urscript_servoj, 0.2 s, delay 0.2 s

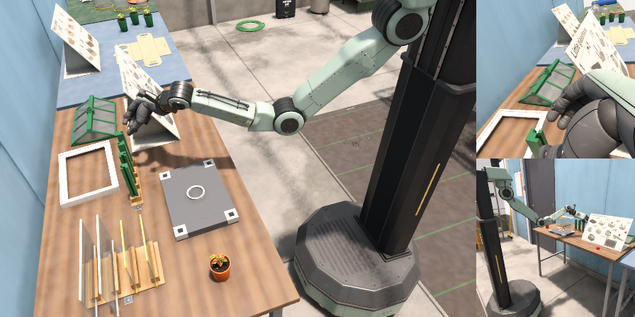R joints 13 40 76 -27 -66 90, 864 -247 171, 72 4 -70, 6 -100 0, 35, tips 20 29 149, 31 83 150, 8 83 150, -13 48 80. Torso joints 599. Base. Camera 723 781 857, -16 -72 -67, -96 27 -6
servoj([0.2207, 0.6926, 1.3212, -0.4785, -1.1497, 1.5687])
rq_move(177)
set_thumb([0.020, 0.029, 0.149])
set_index([0.031, 0.083, 0.150])
set_middle([0.008, 0.083, 0.150])
set_ring([-0.013, 0.048, 0.080])
set_torso([0.599])
set_base([0.000, 0.000, 0.0000])

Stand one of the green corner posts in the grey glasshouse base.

servoj([0.2227, 0.6978, 1.3034, -0.4814, -1.1384, 1.5716])
rq_move(176)
set_thumb([0.020, 0.028, 0.149])
set_index([0.030, 0.083, 0.150])
set_middle([0.008, 0.084, 0.150])
set_ring([-0.014, 0.048, 0.080])
